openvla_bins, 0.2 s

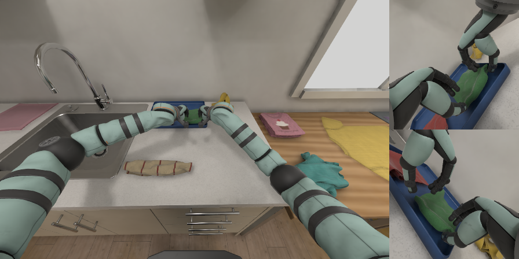R 37 -58 675, -15 46 88, -30 -87 40, 24, tips 13 22 104, 18 58 105, 3 58 105. L -47 -56 654, 15 45 88, -26 88 -40, 24, tips 12 -21 104, 18 -57 105, 3 -58 105. Base. Head 0 35. Camera 1364, 0 -73 -68

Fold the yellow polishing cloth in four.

129 129 119 128 128 128 75 128 128 128 128 128 128 128 128 128 122 129 116 128 128 128 76 128 128 128 128 128 128 128 128 128 128 128 128 128 128
